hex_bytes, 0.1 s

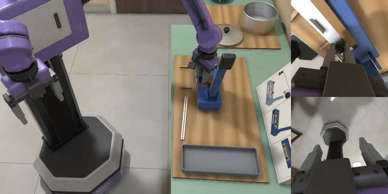R -280 586 449, 0 100 0, -74 0 -67, 94. L 201 867 796, 0 100 0, 60 0 -80, 23. Base. Camera 957, -2 78 63, 100 3 0

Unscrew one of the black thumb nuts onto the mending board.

8008008008008008000008007FF8007E97F7776FF2800800800
